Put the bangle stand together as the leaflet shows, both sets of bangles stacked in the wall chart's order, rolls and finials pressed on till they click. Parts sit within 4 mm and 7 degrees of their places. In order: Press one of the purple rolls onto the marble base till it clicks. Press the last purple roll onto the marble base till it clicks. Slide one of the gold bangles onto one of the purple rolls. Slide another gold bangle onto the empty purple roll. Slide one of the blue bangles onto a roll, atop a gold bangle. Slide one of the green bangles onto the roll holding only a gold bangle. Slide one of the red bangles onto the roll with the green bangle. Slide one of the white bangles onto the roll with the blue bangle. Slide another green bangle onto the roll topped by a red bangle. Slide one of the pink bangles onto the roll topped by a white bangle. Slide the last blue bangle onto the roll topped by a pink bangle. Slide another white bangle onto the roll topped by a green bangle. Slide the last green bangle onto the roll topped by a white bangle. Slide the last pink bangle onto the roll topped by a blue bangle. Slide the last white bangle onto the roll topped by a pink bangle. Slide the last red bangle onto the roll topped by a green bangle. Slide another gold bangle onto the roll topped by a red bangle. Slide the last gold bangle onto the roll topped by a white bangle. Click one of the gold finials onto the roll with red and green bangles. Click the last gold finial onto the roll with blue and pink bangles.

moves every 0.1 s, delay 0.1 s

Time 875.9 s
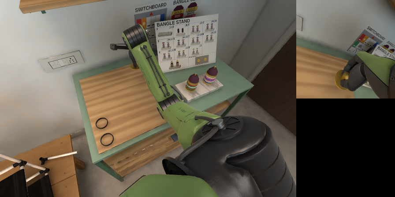C553 R484611386500600500495500600011t515533624i521560625m504559625r488555622e522611320 E463553

hold
B500500498
B500500488
B500500473
R502499500 B500500458
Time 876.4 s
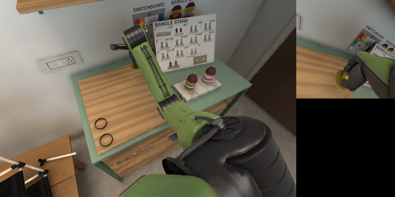C553 R484611386500600500495500600011t515533624i521560625m504559625r488555622e521611320 E463553

B500500446
R501500500 B500500437
B500500431
B500500427
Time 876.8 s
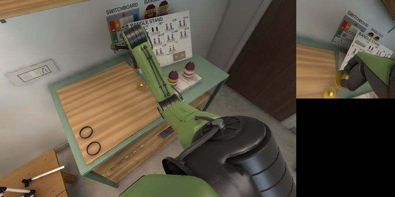C553 R485611386500600500496500600011t515533624i521560625m504559625r488555622e520611320 E463553

B500500427
B500500431
B500500437
B500500447
